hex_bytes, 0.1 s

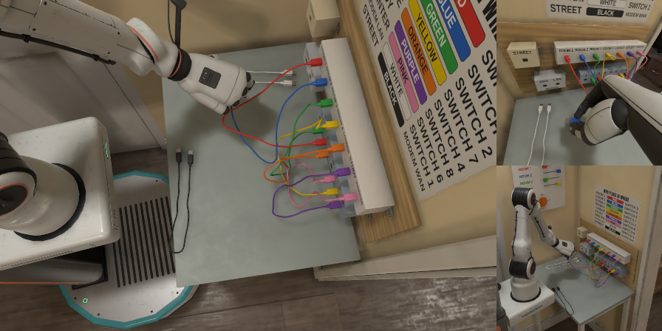R -36 750 482, 19 88 43, 89 3 -45, 0, tips 22 51 176, 23 82 178, 10 63 89, -15 61 80, -31 59 73. Camera 920, -1 95 32, 100 1 0

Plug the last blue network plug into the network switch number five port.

7A887278575E80C944FFF800800800800800800800800800800800800800800800
